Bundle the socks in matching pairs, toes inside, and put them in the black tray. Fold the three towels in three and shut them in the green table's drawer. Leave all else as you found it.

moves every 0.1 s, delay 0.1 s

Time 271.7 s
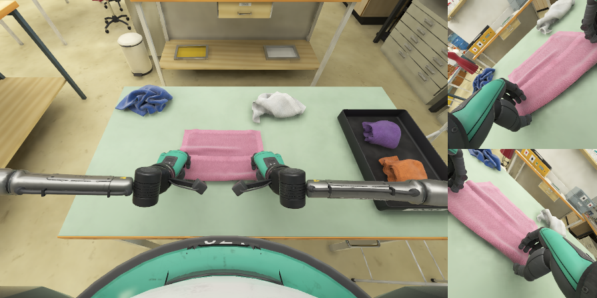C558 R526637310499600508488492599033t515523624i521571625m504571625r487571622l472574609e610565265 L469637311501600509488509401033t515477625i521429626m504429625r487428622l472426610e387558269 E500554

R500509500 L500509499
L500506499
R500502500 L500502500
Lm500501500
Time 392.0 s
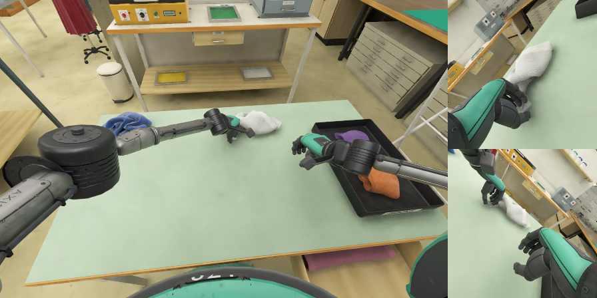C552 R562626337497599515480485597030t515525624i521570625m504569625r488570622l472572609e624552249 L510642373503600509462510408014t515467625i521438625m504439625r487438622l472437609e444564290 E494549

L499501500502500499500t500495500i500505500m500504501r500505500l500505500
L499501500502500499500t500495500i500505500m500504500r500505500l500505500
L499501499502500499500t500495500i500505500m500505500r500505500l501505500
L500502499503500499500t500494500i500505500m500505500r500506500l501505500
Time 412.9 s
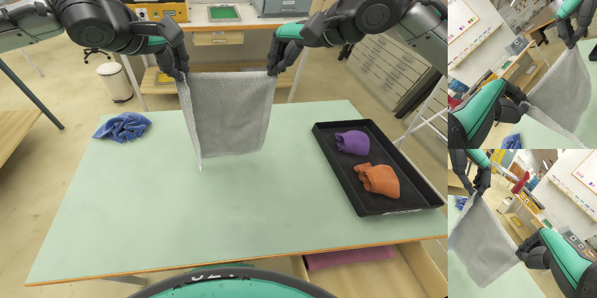C552 R531560353487597521449475582000t515551622i522553626m502549627r488547621l472549609e612553275 L475560347509597523467525409000t517455622i524443626m504446624r487448623l472448609e388531271 E494549

hold
hold
hold
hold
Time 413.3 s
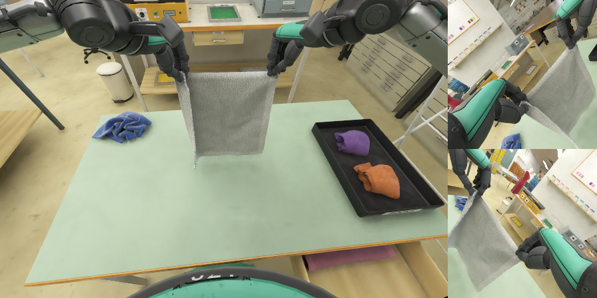C552 R531560353487597521449475582000t515551622i522553626m502549627r488547621l472549609e612553275 L475560347509597523467525409000t517455622i524443626m504446624r487448623l472448609e388531271 E494549

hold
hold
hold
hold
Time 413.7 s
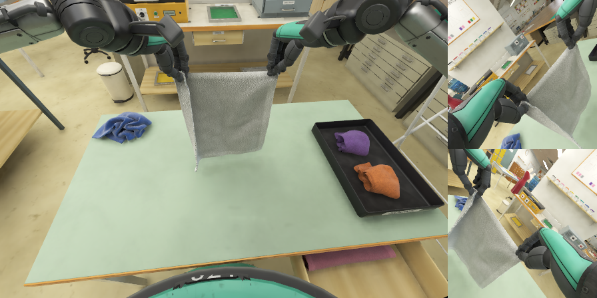C552 R531560353487597521449475582000t515551622i522553626m502549627r488547621l472549609e612553275 L475560347509597523467525409000t517455622i524443626m504446624r487448623l472448609e388531271 E494549

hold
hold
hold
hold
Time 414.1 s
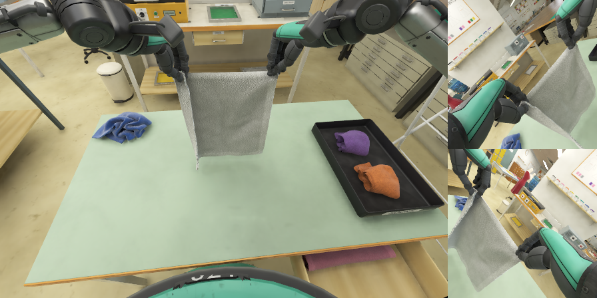C552 R531560353487597521449475582000t515551622i522553626m502549627r488547621l472549609e612553275 L475560347509597523467525409000t517455622i524443626m504446624r487448623l472448609e388531271 E494549

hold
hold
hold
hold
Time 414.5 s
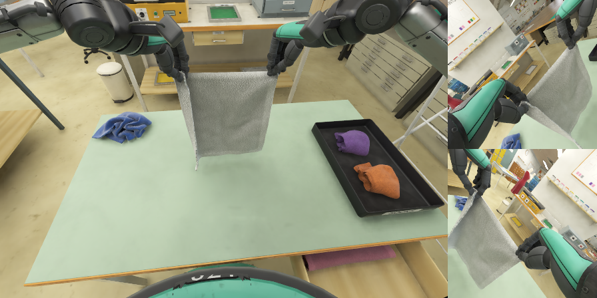C552 R531560353487597521449475582000t515551622i522553626m502549627r488547621l472549609e612553275 L475560347509597523467525409000t517455622i524443626m504446624r487448623l472448609e388531271 E494549

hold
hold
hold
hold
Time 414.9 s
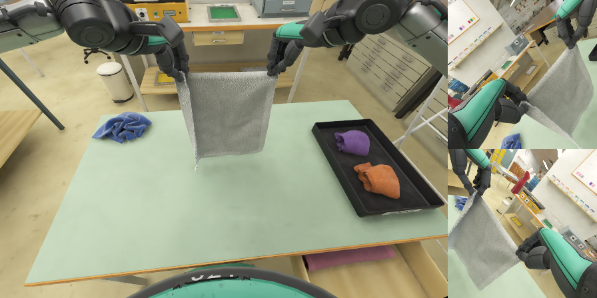C552 R531560353487597521449475582000t515551622i522553626m502549627r488547621l472549609e612553275 L475560347509597523467525409000t517455622i524443626m504446624r487448623l472448609e388531271 E494549

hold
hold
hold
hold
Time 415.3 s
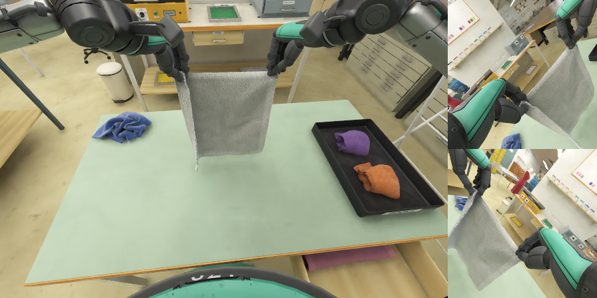C552 R531560353487597521449475582000t515551622i522553626m502549627r488547621l472549609e612553275 L475560347509597523467525409000t517455622i524443626m504446624r487448623l472448609e388531271 E494549

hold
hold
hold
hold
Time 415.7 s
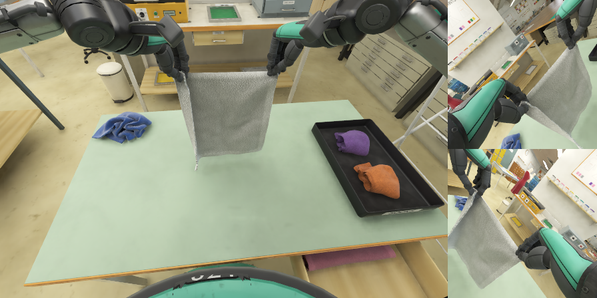C552 R531560353487597521449475582000t515551622i522553626m502549627r488547621l472549609e612553275 L475560347509597523467525409000t517455622i524443626m504446624r487448623l472448609e388531271 E494549

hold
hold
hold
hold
